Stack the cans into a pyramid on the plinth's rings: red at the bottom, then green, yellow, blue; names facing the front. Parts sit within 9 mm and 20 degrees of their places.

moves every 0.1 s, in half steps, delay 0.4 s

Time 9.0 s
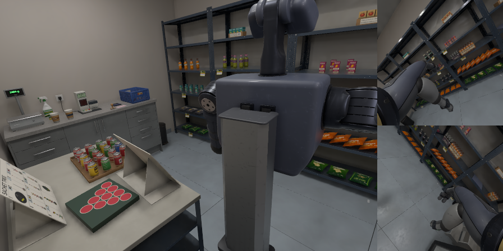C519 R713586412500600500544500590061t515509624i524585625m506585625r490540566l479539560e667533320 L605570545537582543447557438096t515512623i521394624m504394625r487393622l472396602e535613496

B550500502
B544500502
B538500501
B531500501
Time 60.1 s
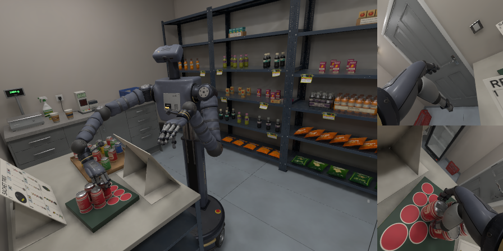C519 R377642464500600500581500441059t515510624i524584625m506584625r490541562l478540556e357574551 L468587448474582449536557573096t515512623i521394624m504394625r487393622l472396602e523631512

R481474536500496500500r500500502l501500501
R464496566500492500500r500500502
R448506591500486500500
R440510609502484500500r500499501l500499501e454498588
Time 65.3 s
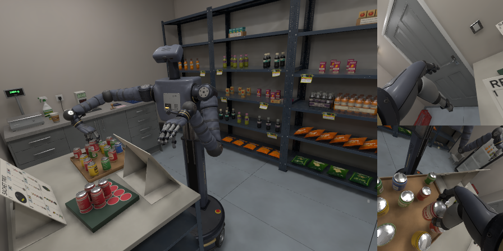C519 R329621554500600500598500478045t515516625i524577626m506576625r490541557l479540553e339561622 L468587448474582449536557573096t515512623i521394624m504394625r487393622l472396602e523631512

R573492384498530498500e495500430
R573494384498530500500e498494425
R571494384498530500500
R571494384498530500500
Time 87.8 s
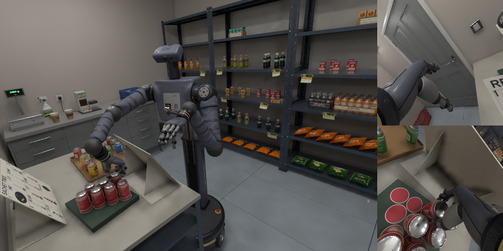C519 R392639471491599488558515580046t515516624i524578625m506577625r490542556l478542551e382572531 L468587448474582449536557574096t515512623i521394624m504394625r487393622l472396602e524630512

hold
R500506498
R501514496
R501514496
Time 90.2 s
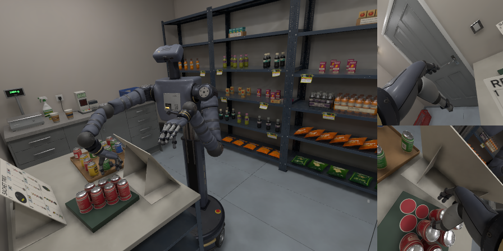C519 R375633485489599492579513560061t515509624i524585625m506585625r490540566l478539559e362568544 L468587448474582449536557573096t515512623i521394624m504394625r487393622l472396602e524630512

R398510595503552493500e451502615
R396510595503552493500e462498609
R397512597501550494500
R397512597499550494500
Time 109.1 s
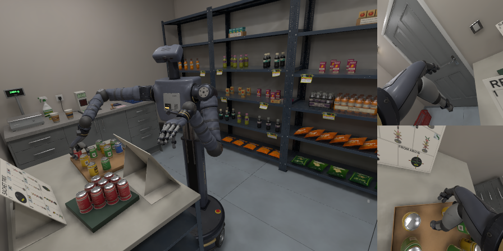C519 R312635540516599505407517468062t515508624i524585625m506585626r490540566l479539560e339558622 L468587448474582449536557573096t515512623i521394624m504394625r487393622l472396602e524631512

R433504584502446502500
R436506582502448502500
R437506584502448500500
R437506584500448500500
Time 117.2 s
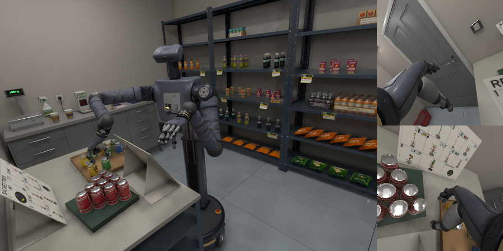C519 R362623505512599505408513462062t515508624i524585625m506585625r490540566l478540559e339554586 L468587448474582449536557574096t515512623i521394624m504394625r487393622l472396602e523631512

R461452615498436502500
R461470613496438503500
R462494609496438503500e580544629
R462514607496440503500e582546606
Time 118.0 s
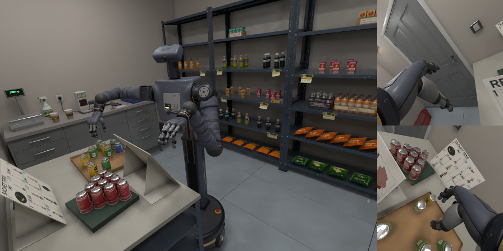C519 R345606554501600505477505403062t515508624i524585625m506585625r490540566l479539559e358566657 L468587448474582449536557573096t515512623i521394624m504394625r487393622l472396602e523631513

R479572559498450498500e507514503
R490584531500464500500e493504493
R496588511500480502500e488504488
R500582502e490506490
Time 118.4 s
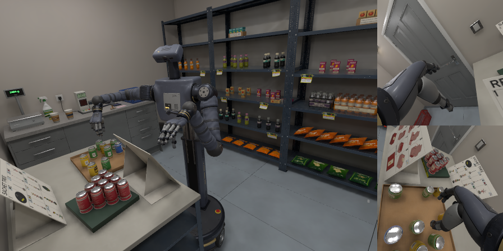C519 R337615576500600501522501403062t515508624i524585625m506585625r490540566l479539559e369572667 L468587448474582449536557573096t515512623i521394624m504394625r487393622l472396602e523631512

R502558500
R500532500500500500500
R500512500
hold
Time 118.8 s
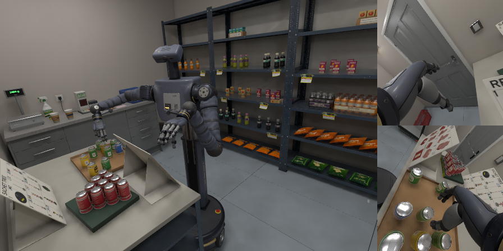C519 R335635582500600500543500410062t515508624i524585625m506585625r490540566l479539559e367573665 L468587448474582449536557573096t515512623i521394624m504394625r487393622l472396602e523631512

hold
R500522500
R500546500t500502500i500499500m500499500
R500548500t500501500
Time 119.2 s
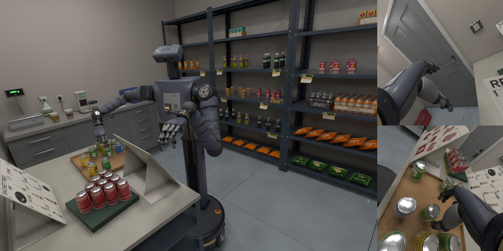C519 R335639582500600500544500410062t515508624i524585625m506585625r490540566l479539559e366573664 L468587448474582449536557573096t515512623i521394624m504394625r487393622l472396602e523631512

R500538500t500504500i500496500m500496500
R500522500t500512500i500488500m500488500
R500510500i500488500m500488500
Rt500511500i500489500m500489500
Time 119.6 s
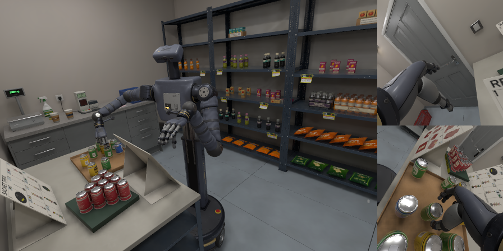C519 R335647582500600500544500410060t515509624i524585625m506584625r490540566l479539559e365573663 L468587448474582449536557573096t515512623i521394624m504394625r487393622l472396602e523631512

Rt500505500i499499500m500498499
Rt501516498i499496499m500495498r500500498l500500498
Rt502526494i499491498m499490496r500500497
R500500500t502527494i499489498m499488496l501500497
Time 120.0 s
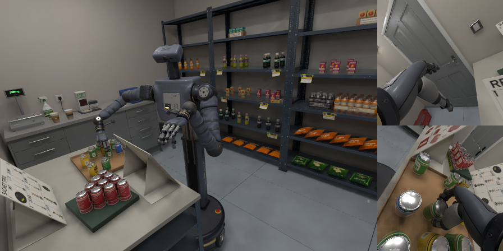C519 R335650582500600500543500410047t515514625i524577626m506577626r490540566l479539559e364573662 L468587448474582449536557573096t515512623i521394624m504394625r487393622l472396602e523631512

R500488500t502527494i499485498m499485496r500500497
R500470498i498485497m500485496r500500497l501501497
R501436496e515500513
R506404489500504500500t501527493r500500497l500500498e515498513
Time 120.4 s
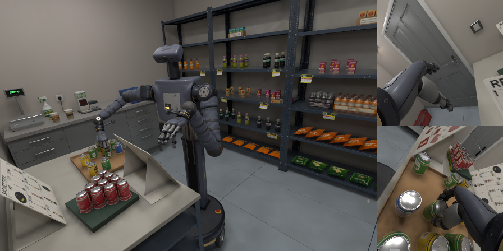C519 R335650582500600500543500410046t516516625i524577626m506577626r490540564l479539558e364573662 L468587448474582449536557573096t515512623i521394624m504394625r487393622l472396602e523631512

R511388463500516500500r500500497l500500498e505490507
R518390433500528500500e489484494
R522410402500540500500e469478477
R528436381500550500500i499487498r499501498l500501498e451472457
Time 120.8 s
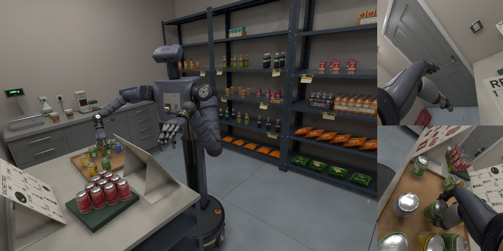C519 R335640582500600500543500410045t516516625i524576625m506577625r491540561l479540555e366573664 L468587448475582449536557573096t515512623i521394624m504394625r487393622l472396602e523631512

R531464374500554500500e440468440
R529486376500554498500
R530498380498552498500r500502499l500501499
R530500382498550500500
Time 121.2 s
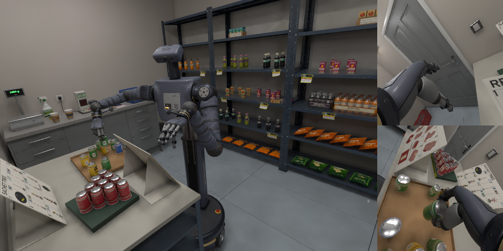C519 R339619566499600500521500402045t515516624i524576625m506576625r491540558l479540553e360568660 L468587448474582449536557573096t515512623i521394624m504394625r487393622l472396602e523631512

R530500380498552500500
R529500374500554500500
R530500370500556500500e460458324
R530498370498556502500e481460318
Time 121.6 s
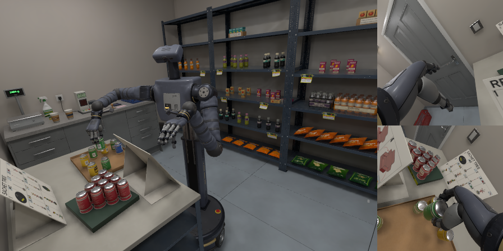C519 R345616539500600500482501402045t515516624i524576626m506577625r490542556l478541551e346560640 L468587448475582449536557573096t515512623i521394624m504394625r487393622l472396602e523631512

R530498372498556502500e504470318
R531500374500556502500e526484318
R530498372500556500500e544490328
R528498372500554500500e565498333
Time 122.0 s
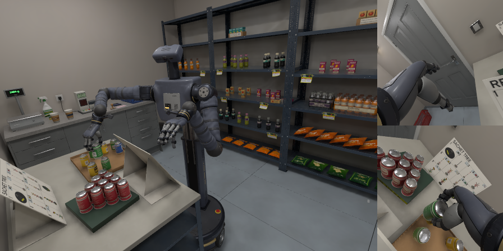C519 R352617512501600500446501416045t515516624i524576626m506577625r490542556l478542551e337552603 L468587448475582449536557573096t515512623i521394624m504394625r487393622l472396602e523630513

R529498374500554502500e582506344
R531500378498552502500e595514359
R529498388498548500500e604522374
R524496404500542500500e608524394
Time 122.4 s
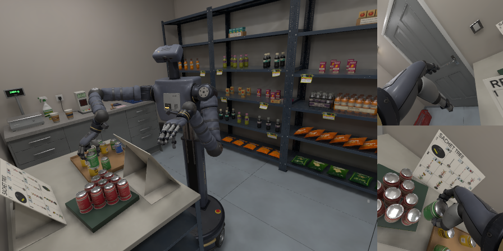C519 R359616481500600500414501449045t515516624i524576626m506577625r490542556l478542551e346550566 L468587448475582449536557573096t515512623i521394624m504394625r487393622l472396602e523631512

R516498424500534502500e603520419
R509498453498522502500
R504498477498512500500
hold
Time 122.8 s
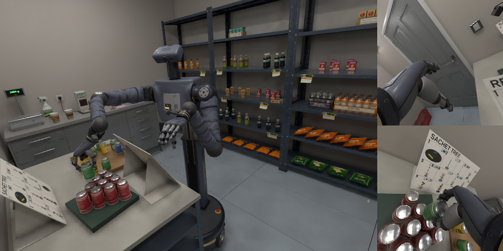C519 R365617457501600501402501482045t515516624i524576626m506577625r490542556l478542551e368554538 L468587448475582449536557574096t515512623i521394624m504394625r487393622l472396602e523630512

hold
hold
hold
R500506500
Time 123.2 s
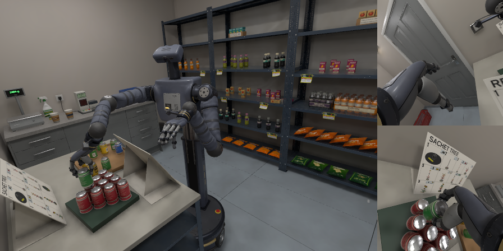C519 R367617450500600500400500494045t515516624i524576626m506577625r490542556l478542551e379557531 L468587448474582449536557574096t515512623i521394624m504394625r487393622l472396602e523631512

R500514500
R500516502
R500512502t502521496i499490498m500489497
R500508502t500507499i500496499m500496499
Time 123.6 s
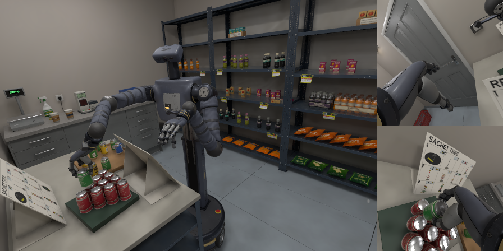C519 R367617450500600500400500493045t515516624i524576626m506577625r490542556l478542551e379557531 L468587448474582449536557573096t515512623i521394624m504394625r487393622l472396602e523631512

R502504500t500499500i500501500m500501500
Rt500498500i500502500m500502500
Rt500498500i500504500m500503500
Rt500497500i500504500m500504500
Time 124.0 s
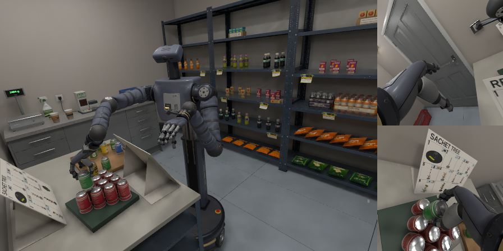C519 R367620450500600500400500493046t515515624i524577625m506577625r490542556l478542551e379559531 L468587448474582449536557573096t515512623i521394624m504394625r487393622l472396602e523631512

Rt500495500i500505500m500505500r500500503l500499503
Rt500497500r500499504
Rt500499500i500501500m500501500r500498507l501498506
R500490502t500498500i500502500m500502500l500499503
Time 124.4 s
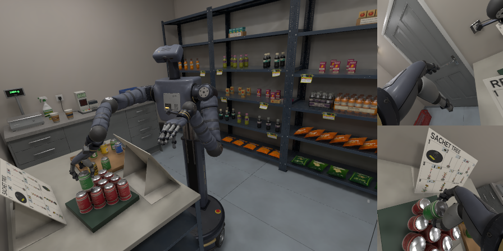C519 R367620450500600500400500493054t515512624i524581625m506581626r490542556l478542551e380559531 L468587448474582449536557573096t515512623i521394624m504394625r487393622l472396602e523631512

R500474502t500499500r500500504
R498454502t500499500r500500502l500500502
R497438505r500500502
R490450522
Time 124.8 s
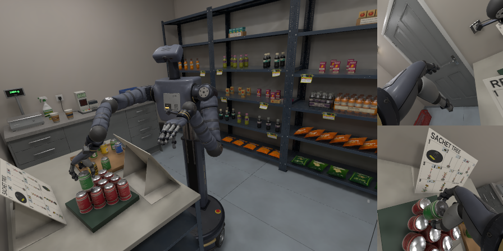C519 R367620450500600500400500493059t515509624i524583625m506584626r490540563l479540556e379558531 L468587448474582449536557573096t515512623i521394624m504394625r487393622l472396602e523631512

R481482550r500500501l500500502e442476540
R468510586r500500501e415482565
R457522612e401488588
R451524628500498500500l501500501e402494603
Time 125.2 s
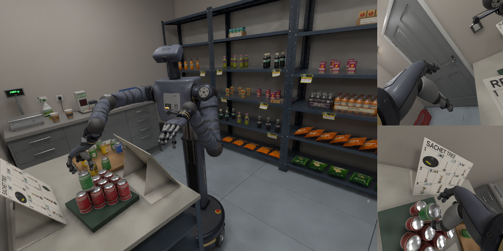C519 R366609453500600500400500493061t515509624i524585625m506585626r490540565l478539558e376553533 L469587448474582449536557573096t515512623i521394624m504394625r487393622l472396602e523631512

R452524631e413498608
R454524631e426502612
R452526631e437508616
R452526630e448508620
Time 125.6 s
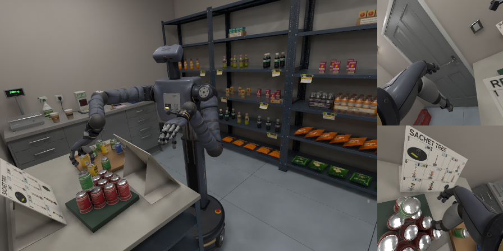C519 R357613477500600499400499492061t515509624i524585625m506585626r490540566l479539560e356550551 L468587448474582449536557573096t515512623i521394624m504394625r487393622l472396602e523631512

R452526631
R452524631
R452526631
R452526630
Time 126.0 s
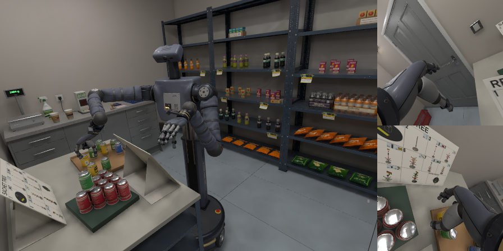C519 R348618502499600499400499492061t515509624i524585625m506585626r490540566l479539560e342551576 L468587448474582449536557573096t515512623i521394624m504394625r487393622l472396602e523630513

R452524630
R454524629
R454524629
R452524630500498500500
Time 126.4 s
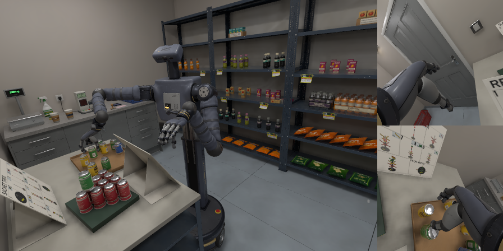C519 R336624534500600499400500492061t515509624i524585625m506585626r490540566l479539560e337555607 L468587448474582449536557573096t515512623i521394624m504394625r487393622l472396602e523630513

R452524631e574526641
R452524631e584526626
R454526629e588520609
R452526631e592510596
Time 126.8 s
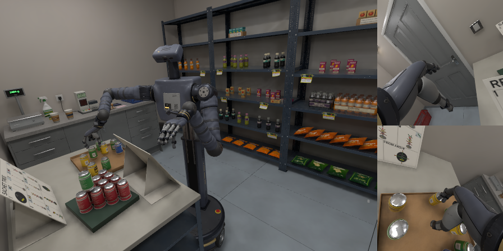C519 R327629558500600499400500491061t515509624i524585625m506585626r490540566l479539560e345560639 L468587448474582449536557573096t515512623i521394624m504394625r487393622l472396602e523630513

R452524630e586502577
R455522625e577496561
R459520614e561490543
R468516588e542492527
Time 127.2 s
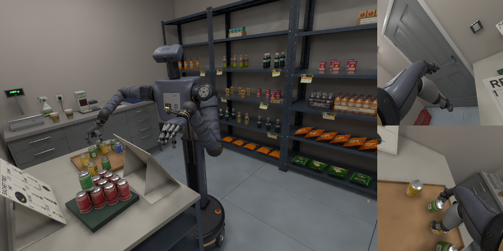C519 R316634586500600499400500491061t515509624i524585625m506585626r490540566l479539560e364564664 L468587448474582449536557573096t515512623i521394624m504394625r487393622l472396602e523631512

R481510550e523498514
R492504522e507498503
Re502498502
hold
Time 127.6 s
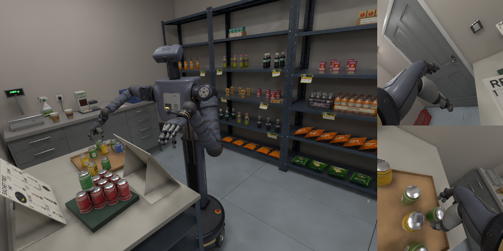C519 R307639610500600499400500491061t515509624i524585625m506585626r490540566l479539560e378563674 L468587448474582449536557573096t515512623i521394624m504394625r487393622l472396602e523631512

R500500500
hold
R500516500
R500538498t500501500i499499500m500499500
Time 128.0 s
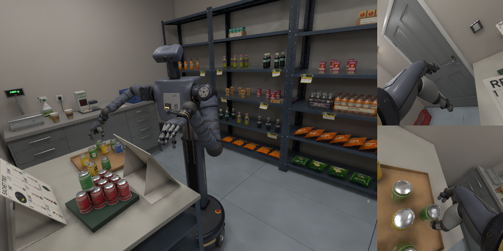C519 R306639613500600499400500491061t515509624i524585625m506585626r490540566l479539560e379563675 L468587448474582449536557573096t515512623i521394624m504394625r487393622l472396602e523631513

R500548498502498500500
R500542500
R500528500500500500500t500509500i500491500m500491500
R502514500t500512500i500488500m500488500
R502506500t500512500i500488500m500488500
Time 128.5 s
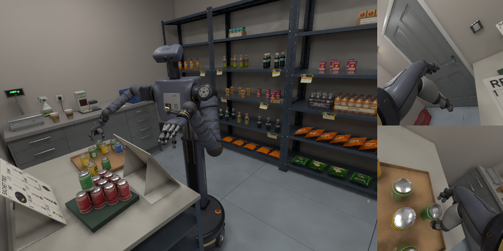C519 R306646613500600500400500491061t515509624i524584625m506585626r490540566l479539560e377564673 L468587448474582449536557573096t515512623i521394624m504394625r487393622l472396602e523631513

Rt500501500i500501500m500500499
Rt501512498i499497499m500497498r500500498l500500498
Rt502522496i499492498m500492497r500500497
Rt502525495i499488498m499489497l500500497
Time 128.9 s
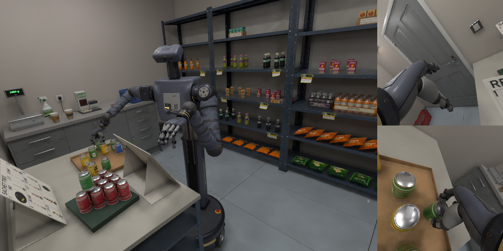C519 R306650613500600500400500491047t515514625i524577626m506577626r490540566l479539560e376565673 L468587448474582449536557573096t515512623i521394624m504394625r487393622l472396602e523630513

R498490500t502526494i499485497m499486496r500500497
R498476500t502526494r500500497l501500498
R500444500r500500497l501501498e516486511
R502408500r500500497l501501498e528478519
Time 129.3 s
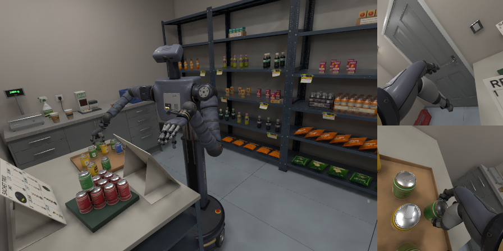C519 R306650613500600500400500491046t515516624i524577625m506577625r490540564l479539558e376565673 L468587448474582449536557573096t515512623i521394624m504394625r487393622l472396602e523631513

R504384499e525470515
R503380495r500500497l500500498e521468514
R510402476
R521436449500498500500r499501498l500500498
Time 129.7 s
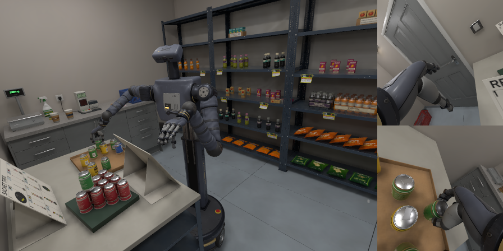C519 R306639613500600500400500491045t515516624i524577625m506577625r490540560l479540555e379562675 L468587448475582449536557573096t515512623i521394624m504394625r487393622l472396602e523631512

R535468416500496500500
R544488390500496500500
R551498374500496500500i498486498r500501499l500501499e418510445
R555500371500496500500e409510428
